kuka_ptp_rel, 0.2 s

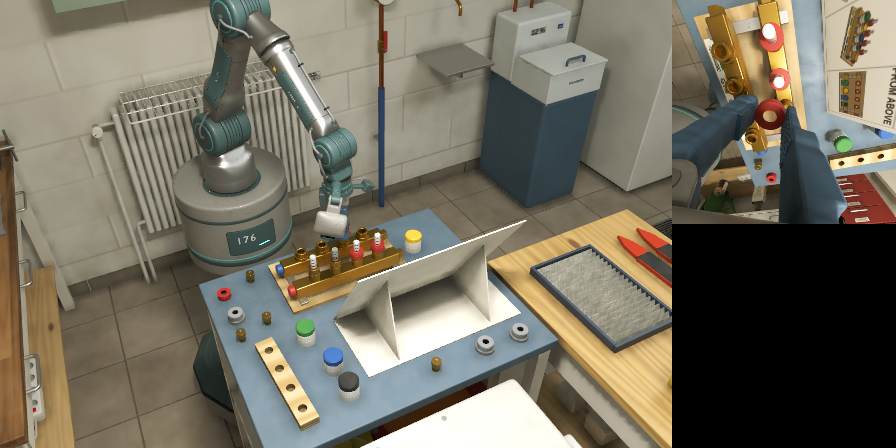R joints -18 20 116 1 43 136, 475 150 1030, 0 2 -100, 88 -47 -1, 33. Torso joints 226. Base. Camera 1512 -313 1973, -72 31 -63, 43 90 -5

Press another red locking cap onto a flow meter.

PTP_REL {A1 2.66, A2 1.18, A3 -0.44, A4 -0.28, A5 -0.35, A6 -2.00}
GRIP(24.0)
